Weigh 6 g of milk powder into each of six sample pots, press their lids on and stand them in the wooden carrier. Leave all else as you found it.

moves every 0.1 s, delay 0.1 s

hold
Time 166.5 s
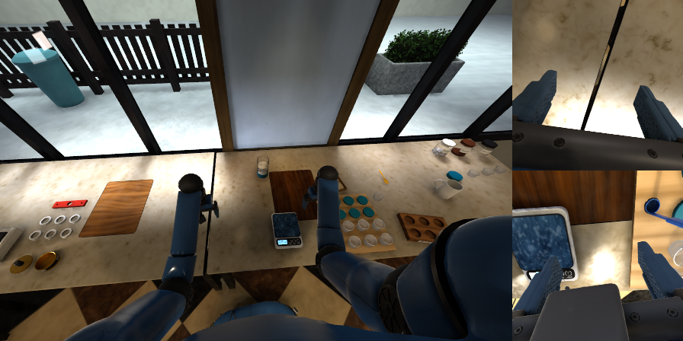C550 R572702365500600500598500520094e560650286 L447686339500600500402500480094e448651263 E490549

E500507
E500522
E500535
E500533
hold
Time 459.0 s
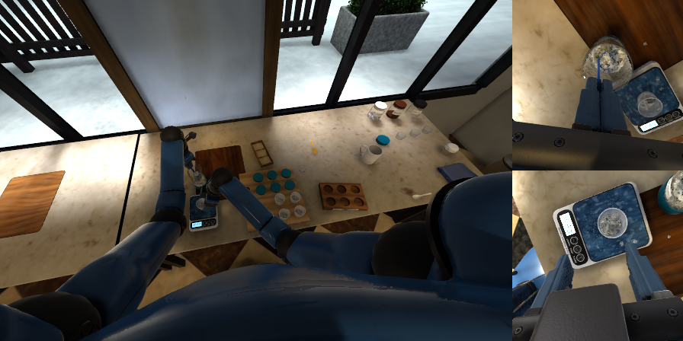C558 R447695327457591499497500600066e531649274 L421685368496599512581511442006e439637283 E490557

L492495490515500488500
L493496491515500489500
L494495492513500490500
L496491494509500492500
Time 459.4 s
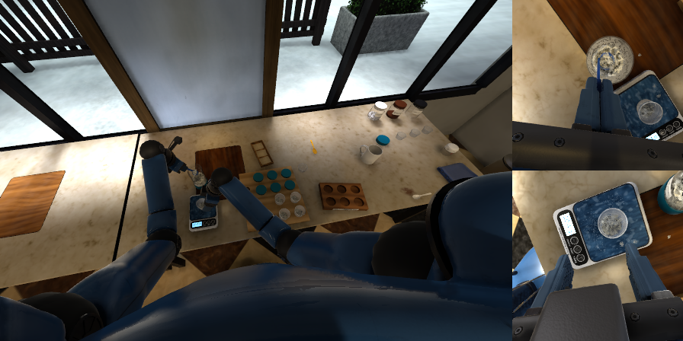C558 R447695327458591499497500600066e531649274 L418683364511593534582510444006e436645270 E490557

L498485497
L502474502497500502500
L505468503492500507500
L509475491492500507500
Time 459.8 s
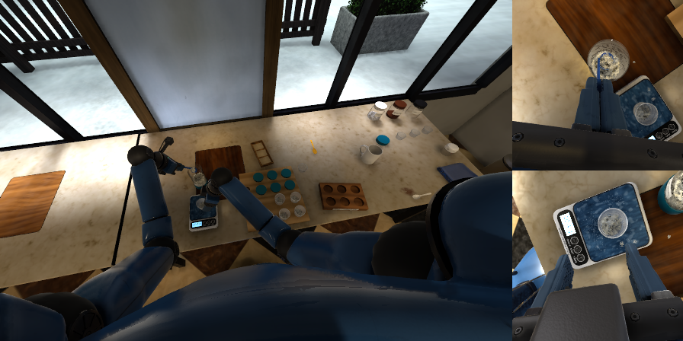C558 R447695328458591499497500600066e531649274 L417676362517590540583509445006e435645267 E490557

L512487476493500505500
L513498465494500504500
L512505462496500503500
L511516464499500501500
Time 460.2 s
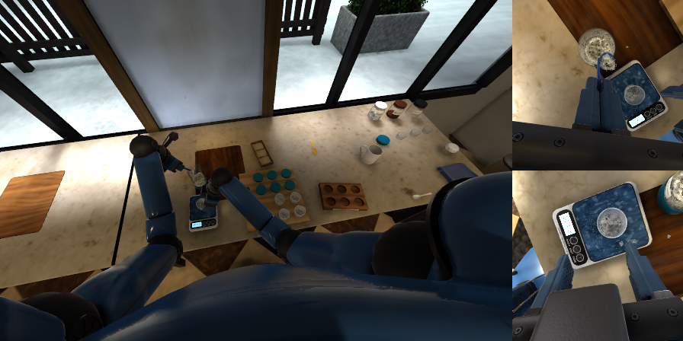C558 R447695327457591499497500600066e531649273 L422669354508595530582511444006e438646266 E490557

L510524467501500499500
L509529469502500498500
L509531471502500497500
L508530474503500497500
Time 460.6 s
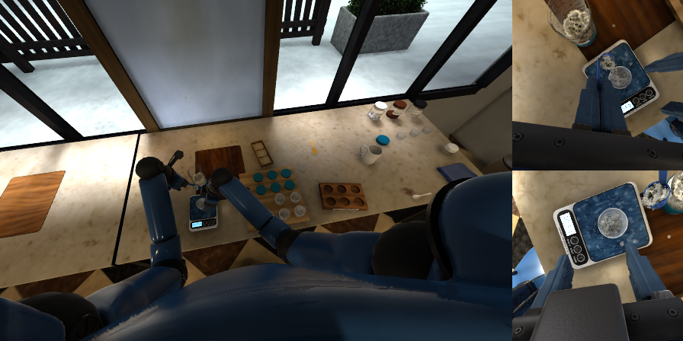C558 R447695327458591499497500600066e531649274 L426678339509595531582511444006e443652250 E490557

L506526477504500497500
L501519482508500494500
L497512488512500491500
L495508493512500491500
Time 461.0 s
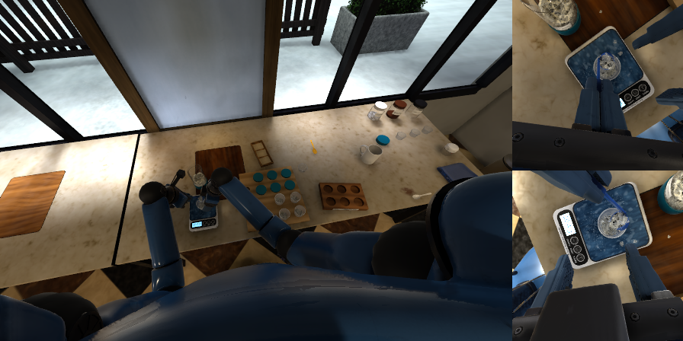C558 R447695327457591499497500600066e531649274 L429690329515591538583510445006e447654234 E490557

L496506495510500493500
L498504498506500496500
hold
hold
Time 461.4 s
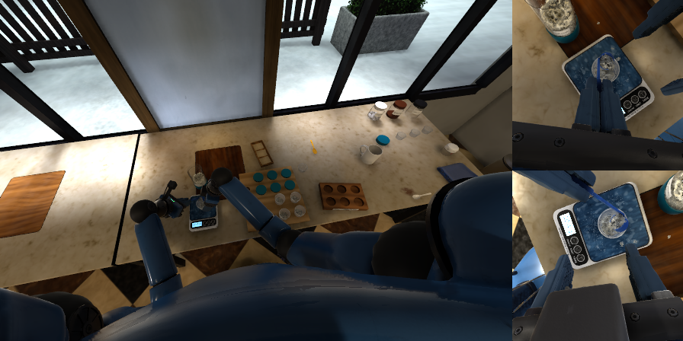C558 R447695327458591499497500600066e531649274 L428693327524583550584509446006e451654227 E490557

L500499500
hold
hold
L498508496509500493500
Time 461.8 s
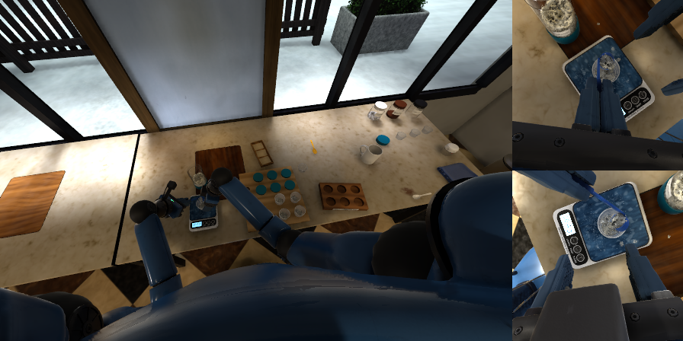C558 R447695327458591499497500600066e531649274 L427693327524583551584509446006e451654227 E490557

L497513494515500488500
L500504498504500497500
L504493503490500508500
L503492504489500508500
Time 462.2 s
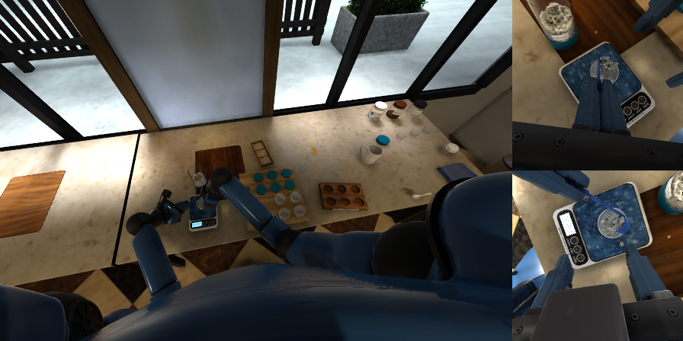C558 R447695328458591499497500600066e531649274 L427695326530575559584508447006e453654224 E490557

hold
hold
hold
hold
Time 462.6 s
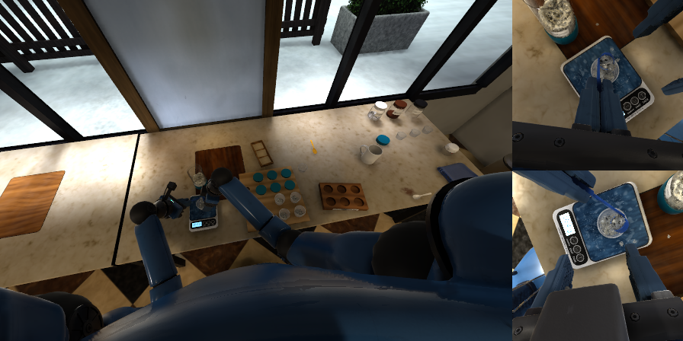C558 R447695327457591499497500600066e531649273 L427694326525582551584508446006e451654226 E490557

hold
hold
hold
hold
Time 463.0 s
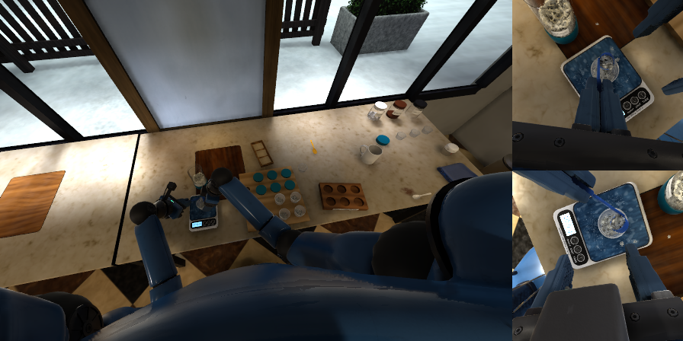C558 R447695327458591499497500600066e531649274 L428694326525582551584508446006e451654227 E490557

hold
L500499499
hold
hold
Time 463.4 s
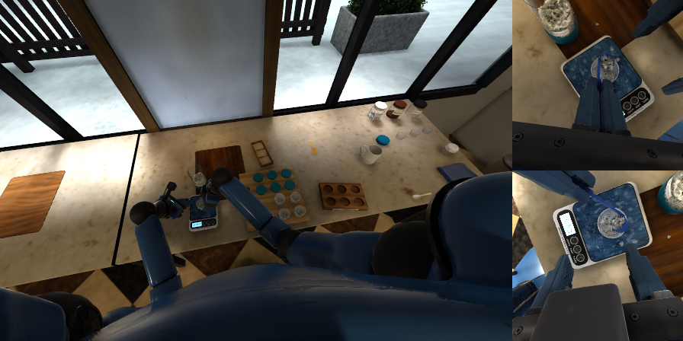C558 R447695327458591499497500600066e531649274 L428693326525582551584508446006e451654227 E490557

hold
L497510495514500489500
L494517491524500482500
L496506495511499493500
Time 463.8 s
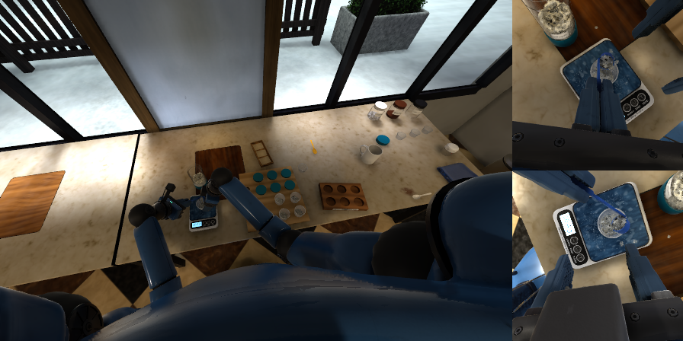C558 R447695327457591499497500600066e531649273 L427695325531576557584507446006e452654224 E490557

L501493502492499507500
L503492504490500508500
L502496503496500503500
hold
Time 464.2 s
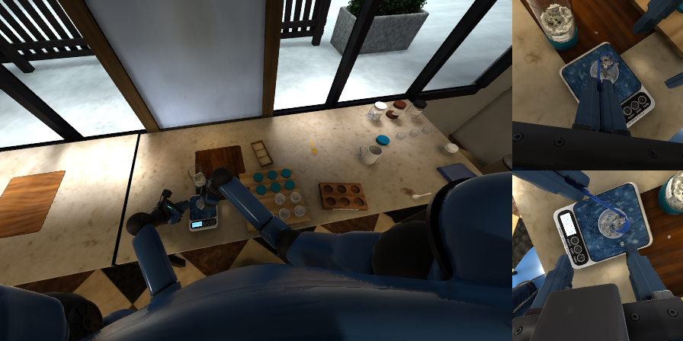C558 R447695328458591499497500600066e531649274 L427695325530574560584508447006e453654224 E490557

hold
hold
L500500499
hold
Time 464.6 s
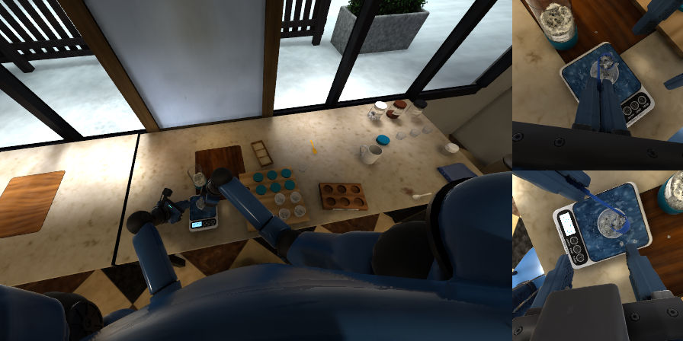C558 R447695327458591499497500600066e531649274 L427695325530575559585508447006e453654224 E490557

L500502499502500498500
L498511496513501489500
L494518492522500483500
L495507495511499492500
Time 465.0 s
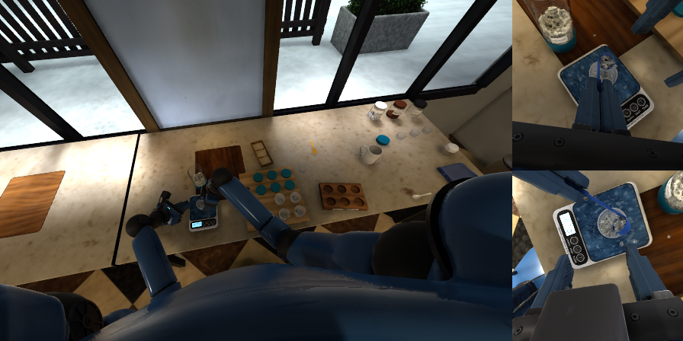C558 R447695327457591499497500600066e531649274 L427696325533571562584507447006e454654223 E490557

L500492502493499506500
L503490504489500509500
hold
hold
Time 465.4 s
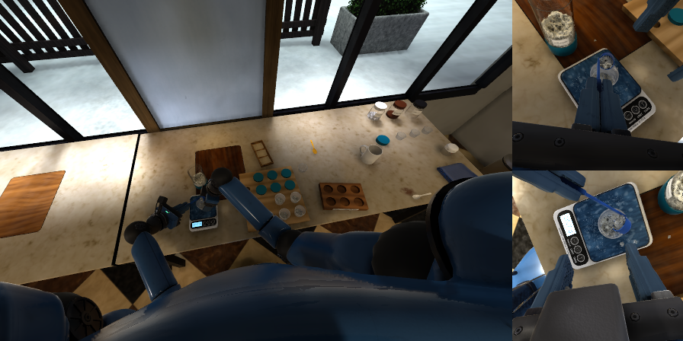C558 R447695328458591499497500600066e531649274 L426698324536564567585506448006e455654223 E490557

hold
hold
hold
L498511496512500490500
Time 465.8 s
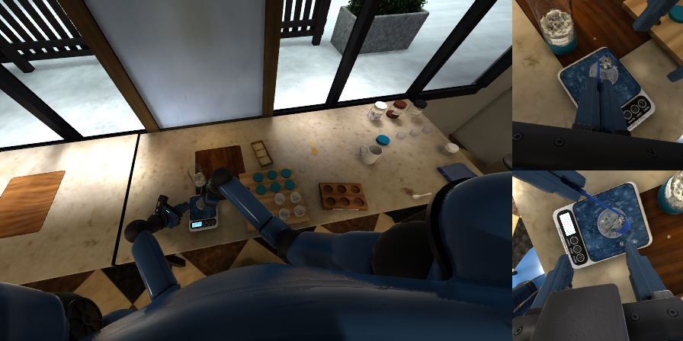C558 R447695327458591499497500600066e531649274 L426697324536566566585506448006e455654223 E490557

L495520493524500482500
L496509496513499491500
L500493502493500506500
L503490503489500509500
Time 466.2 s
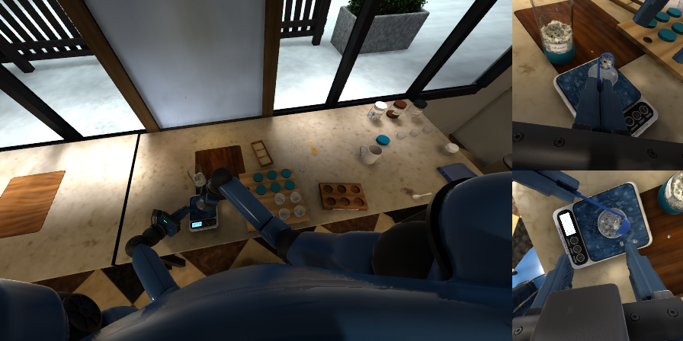C558 R447695327457590499497500600066e531649274 L425703322544545578586504449006e455654224 E490557

hold
hold
hold
hold
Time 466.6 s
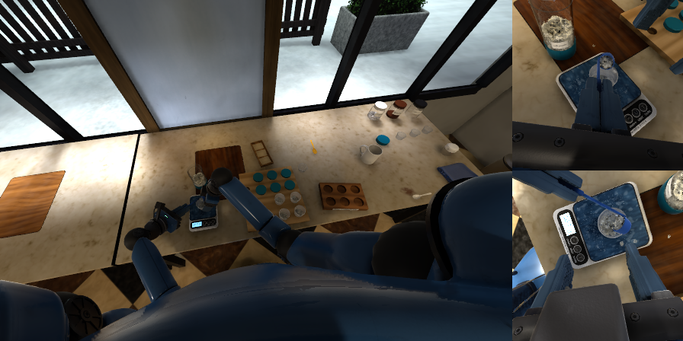C558 R447695327457590499497500600066e530649274 L425699323540557572586506449006e456654223 E490557

hold
L500499501
L500499501
hold
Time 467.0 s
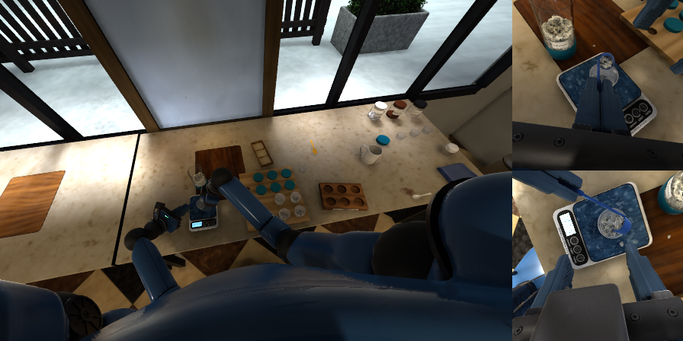C558 R447695327458591499497500600066e531649274 L425700323540556572586506449006e456654223 E490557

hold
L498510497510501491500
L496519494521501483500
L495513495517499488500
